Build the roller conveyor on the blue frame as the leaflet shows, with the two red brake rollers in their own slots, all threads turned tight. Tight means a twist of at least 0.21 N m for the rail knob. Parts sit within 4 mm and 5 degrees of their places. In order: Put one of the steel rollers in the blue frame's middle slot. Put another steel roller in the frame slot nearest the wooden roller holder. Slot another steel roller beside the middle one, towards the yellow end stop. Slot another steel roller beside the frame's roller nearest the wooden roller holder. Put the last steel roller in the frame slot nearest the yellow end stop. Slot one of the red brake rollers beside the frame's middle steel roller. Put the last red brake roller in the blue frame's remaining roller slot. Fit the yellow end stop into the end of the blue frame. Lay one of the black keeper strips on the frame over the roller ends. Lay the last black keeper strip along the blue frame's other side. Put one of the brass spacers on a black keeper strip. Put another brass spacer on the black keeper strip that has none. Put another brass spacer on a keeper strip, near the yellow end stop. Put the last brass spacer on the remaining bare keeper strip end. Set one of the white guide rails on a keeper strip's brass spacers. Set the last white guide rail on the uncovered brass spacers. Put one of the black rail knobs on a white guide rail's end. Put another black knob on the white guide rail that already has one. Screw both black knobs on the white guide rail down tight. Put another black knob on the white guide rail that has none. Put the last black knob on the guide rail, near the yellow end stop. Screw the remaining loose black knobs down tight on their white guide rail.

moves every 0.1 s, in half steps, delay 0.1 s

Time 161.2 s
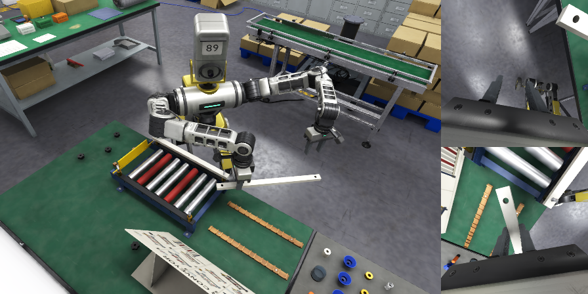C545 R526709406499600499482501598021e457656427 L607709455500600500406500466048e615661526

R500500500500500498500
R500500500
hold
hold
B497500495
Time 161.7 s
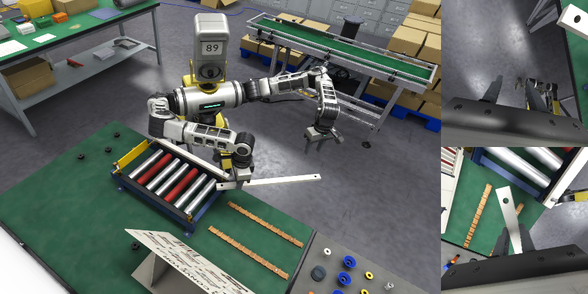C545 R526709406500600500482500598021e457656427 L607709455500600500406500466048e615661526

B493500486
B488500476
R498498500 L498498500 B484501467
B479501458
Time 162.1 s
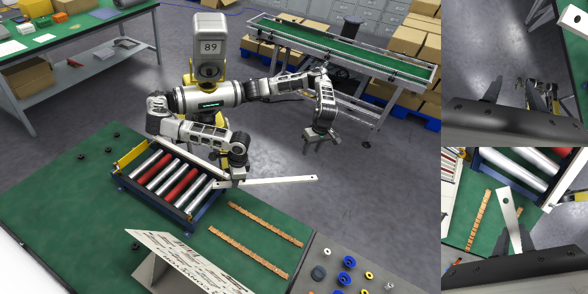C545 R519709408500600500487500599021e450656433 L602709452500600500404500471048e614661522

L498500500 B475501450
L498500500 B472501442
R498500502 B469502436
B466502430
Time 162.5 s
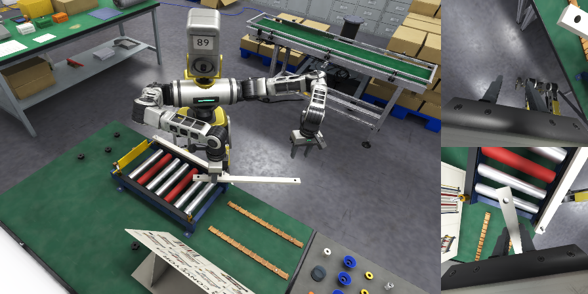C545 R501709414500600500500500600021e437656447 L589709446500600500401500484048e610661515

B463503425
R500498500 L498498500 B461503421
B460503419
B460503418
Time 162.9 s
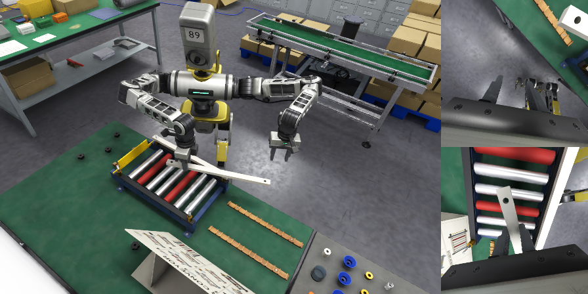C545 R469709431500600500525500597021e413656484 L563709441500600500400500509048e599661501

B460503418
B461503420
B462503422
B464503425
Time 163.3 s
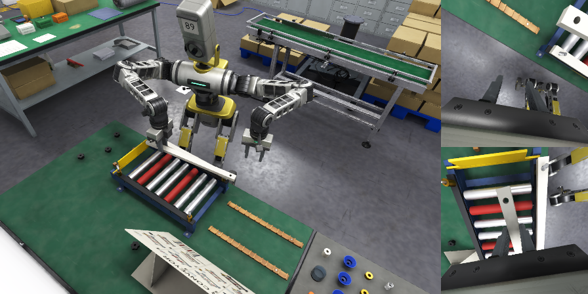C545 R446709452500600500545500589021e404656511 L540709442500600500405500530048e590661493

B466502430
B469501436
B472501443
L502500500 B476501450
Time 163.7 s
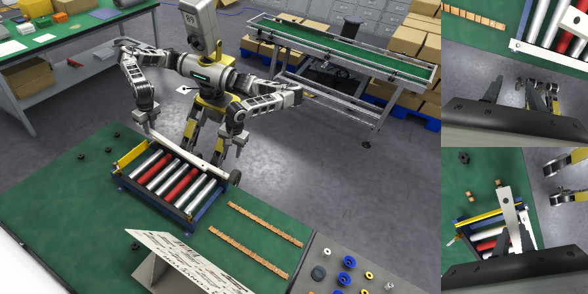C545 R427709480500600500565500576021e400656550 L516709448500600500414500551048e575661486

R502498498 B480501459
L502502498 B484501468
B489500477
R502500498 B494500487
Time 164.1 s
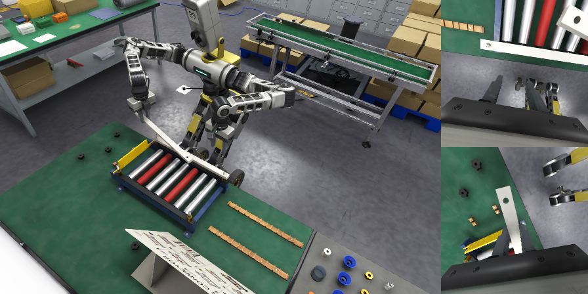C545 R421709495500600500573500568021e401656565 L505709453500600500421500561048e570661484

L502500500 B500500497
B510500507
R500500498 L500500498 B524500516
B538501524
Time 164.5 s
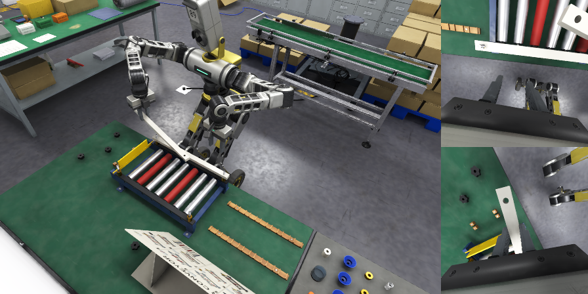C545 R420708494500600500573500568021e399656561 L505708452500600500421500561048e569661483

R499502496 L498502498 B549501531
L502502498 B557502536
B561502539
R500500498 B561502540
